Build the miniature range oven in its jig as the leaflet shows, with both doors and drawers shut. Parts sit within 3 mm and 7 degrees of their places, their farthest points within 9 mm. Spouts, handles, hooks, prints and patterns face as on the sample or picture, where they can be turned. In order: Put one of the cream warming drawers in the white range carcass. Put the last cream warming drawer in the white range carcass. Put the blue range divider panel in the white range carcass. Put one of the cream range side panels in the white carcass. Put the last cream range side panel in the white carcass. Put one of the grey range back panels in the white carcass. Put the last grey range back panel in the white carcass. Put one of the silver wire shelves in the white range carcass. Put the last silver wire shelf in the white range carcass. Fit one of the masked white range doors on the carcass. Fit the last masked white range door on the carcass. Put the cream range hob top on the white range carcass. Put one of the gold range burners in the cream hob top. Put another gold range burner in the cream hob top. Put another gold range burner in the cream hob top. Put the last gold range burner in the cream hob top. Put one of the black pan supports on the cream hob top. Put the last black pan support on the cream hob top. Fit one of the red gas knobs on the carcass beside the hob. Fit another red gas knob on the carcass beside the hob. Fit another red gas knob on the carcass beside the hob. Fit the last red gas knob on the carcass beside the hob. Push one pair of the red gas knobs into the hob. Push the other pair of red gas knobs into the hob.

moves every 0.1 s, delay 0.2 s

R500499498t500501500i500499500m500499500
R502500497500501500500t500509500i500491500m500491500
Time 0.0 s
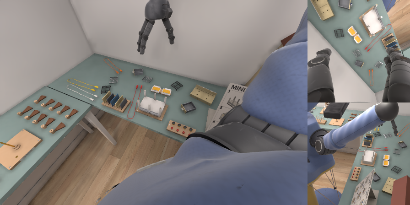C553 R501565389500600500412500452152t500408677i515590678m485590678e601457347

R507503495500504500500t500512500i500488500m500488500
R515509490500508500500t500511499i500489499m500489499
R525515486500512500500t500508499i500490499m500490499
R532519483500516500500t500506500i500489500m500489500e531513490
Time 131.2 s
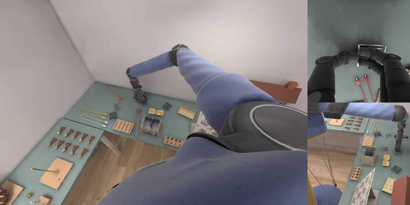C553 R463729427512599494594487467000t500489658i515509659m485509659e535583394

R505472477500487501500
R506472471499484502500e518478505
R506475468499483502500
R506478467499482501500
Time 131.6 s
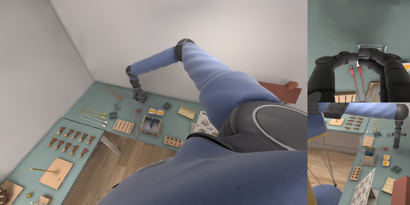C553 R465719418511599497598489484000t500489658i515509659m485509659e543575396

R507481467498482501500
R506482468498482501500
R507484467499482501500
R506485468499482501500
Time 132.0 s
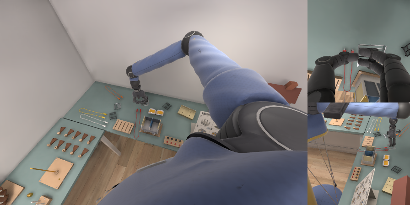C553 R467711406509600498599491508000t500489658i515509659m485509659e549569397

R507486468499482501500
R506487467499482501500
R506488467499482501500
R506489468500482501500e506492500
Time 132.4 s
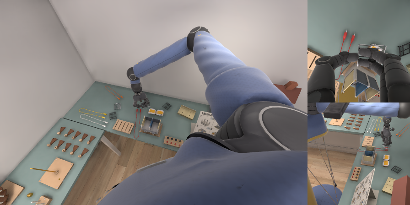C553 R470705391507600501592493538000t500489658i515509659m485509659e556563397

R506489468500482501500e506493500
R506490467500482501500e506494500
R507491467500482500500e503496500
R506492467500482500500e501497500
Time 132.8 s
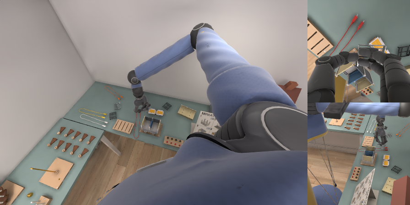C553 R473701379505600503580494559000t500489658i515509659m485509659e558560398

R506494467500482500500e503498501
R506495467500482501500e503499500
R506496468500483500500
R506498470500484500500
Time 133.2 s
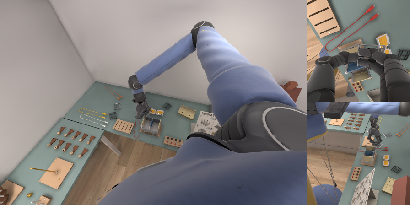C553 R476698363503600505558495581000t500489658i515509659m485509659e558558398

R506501473500485500500
R505504478500488500500
R503506482500491500500
R502507487500493500500
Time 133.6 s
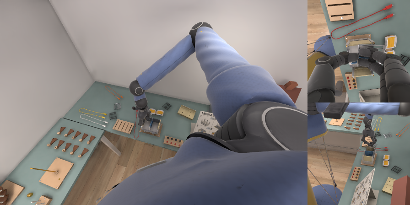C553 R478699353501600506541494591000t500489658i515509659m485509659e557559398

R502507490501495500500
R501506493500497500500
R500504495500498500500
R500502497
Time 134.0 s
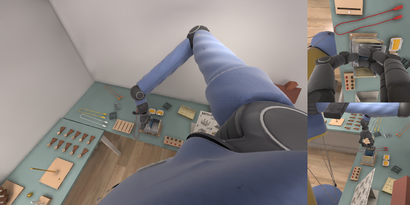C553 R479702348501600507532494595000t500489658i515509659m485509659e555563398

hold
hold
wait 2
R500502498500499500500
R500505498500498499500
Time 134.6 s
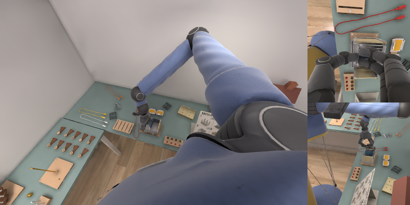C553 R479703348500600506531494595000t500489658i515509659m485509659e554564398

R500506499t500508495i500493496m500495498
R500506499
R500505498e499502499
R500503498e499501499
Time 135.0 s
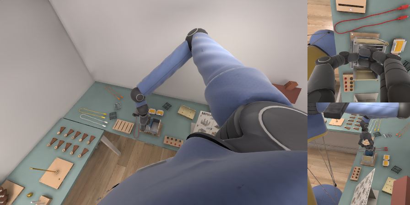C553 R479706348501600506529494595000t500489658i515508659m485509659e554566398

R500501499
R500500499
hold
hold
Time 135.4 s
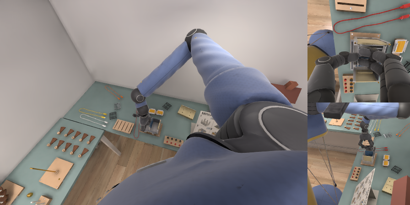C553 R479708348501600506529494595000t500489658i515508659m485509660e553566398

hold
R499502498
R500507498501500499500
R500509499
R499510500500500499500
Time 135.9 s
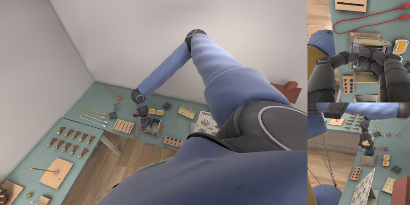C553 R479709348501600506529494595000t500489658i515508659m485509660e553567398

R499509499
R500507498500500499500
R500505499
R499503499
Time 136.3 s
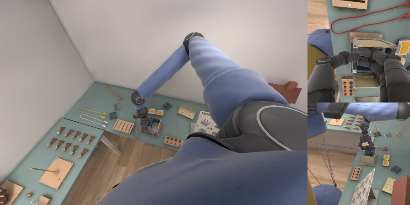C553 R479714348503600506529493595000t500489658i515508659m485509660e550571397

hold
R500500498
hold
hold
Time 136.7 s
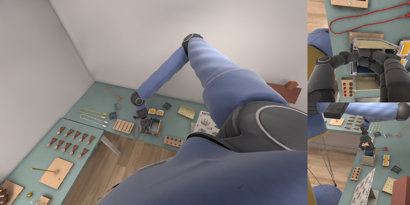C553 R479715348503600506529493595000t500489658i515508659m485509660e550572397

hold
R499498499t500504498i500497498m500497499
R499497499t500500499i500499500m500499500
Rt500498500i500501500m500501500
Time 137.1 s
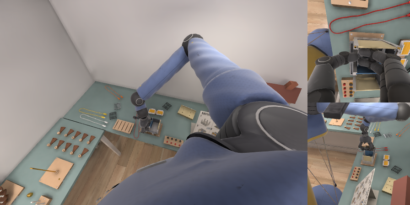C553 R479715348503600506529493595000t500489658i515508659m485509660e550572397

Rt500497500i500503500m500503500
Rt500497500i500504500m500504500
hold
R500495499i500503500m500503500
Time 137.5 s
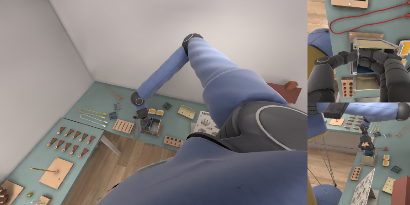C553 R479715348503600506529493595004t500485658i515511659m485512660e550572397

R500491499
R499487498i500502500
R499485498
R500482499
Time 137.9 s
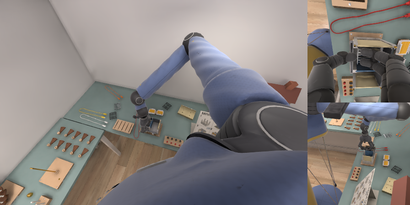C553 R479712348503600506529493595008t500484658i515514660m485514660e551569397

R500482499
R499485498
R500489498
R500492499
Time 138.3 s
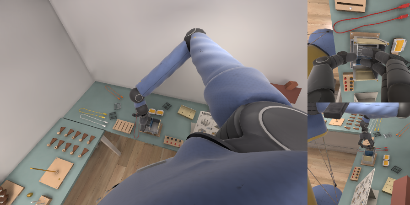C553 R479705348503600506529493595008t500484658i515515660m485515660e551565398

R499494499
hold
R500498499
hold
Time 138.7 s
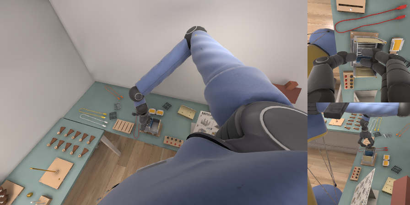C553 R479703348503600506529493595008t500484658i515515660m485515660e551563398

hold
hold
R497497500500503500500t500497500i500503500m500503500e502496501
R494495503500506500500
R489494508500509501500
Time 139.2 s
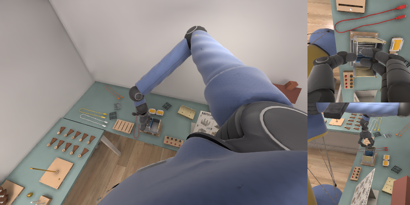C553 R479703348503600506529493595008t500484658i515515660m485515660e551563398

R485494512500513501500
R482495515499516501500
R481498516499518501500
R480500516500519501500
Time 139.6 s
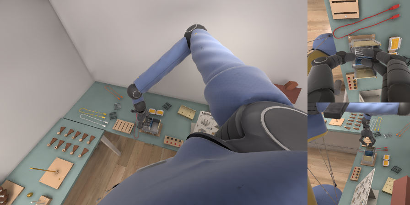C553 R474701352503600505545494589014t500481658i515518660m485517660e550562398

R480500516500518501500
R481501516499518501500
R481501516500518501500e494502500
R481502516500518500500
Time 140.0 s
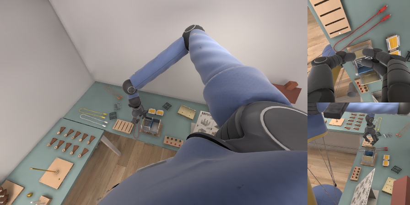C553 R466701360503600503568496573014t500481658i515518660m485517660e548563398

R480502516500518500500
R480503516500518501500
R480502517500518501500
R481503517499518500500
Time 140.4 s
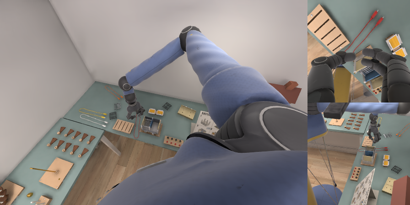C553 R459702367504600501584496555014t500481658i515518660m485517660e544564398

R481503516499519500500
R481504516500518500500
R480503516500518500500
R480503516500518500500
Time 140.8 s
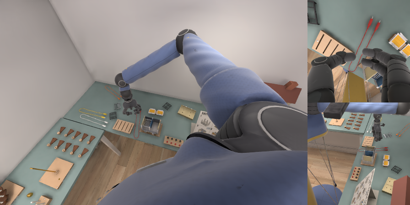C553 R450704375504600498596497529014t500481658i515518660m485517660e540567398

R481504516500518500500
R481504516500518500500e487507498
R481504516500518500500
R480504516500518500500
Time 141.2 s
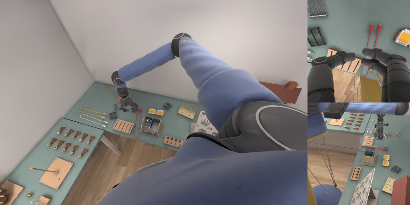C553 R441707383503600496600497498014t500481658i515518660m485517660e533572397

R480505516500518499500
R481505516500518499500
R481505516500518499500
R480505517500519499500
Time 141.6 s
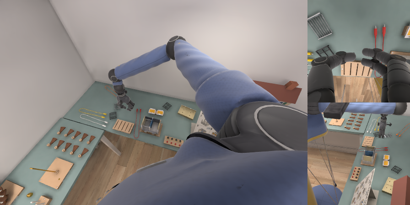C553 R433709391503600494596495471014t500481658i515518660m485517660e526576395

R480505516500518499500
R481506516500518499500
R481505516500518499500
R481506516500518499500
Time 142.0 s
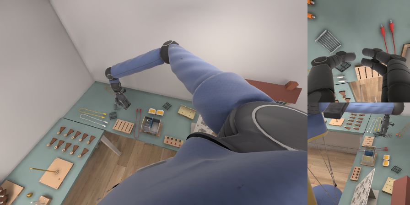C553 R425712399503600492584492446014t500481658i515518660m485517660e517581393

R480507516500518499500
R480507516500518499500
R480506516501518498500
R481507516501518498500
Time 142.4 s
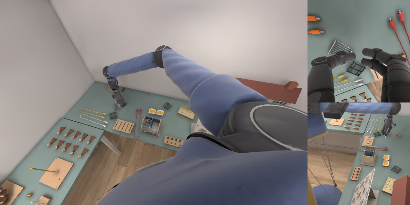C553 R416715407503599489565490425014t500481658i515518660m485517660e507586389

R481508516500518498500
R482509515500517498500
R484508513501515498500
R487508510501512499500
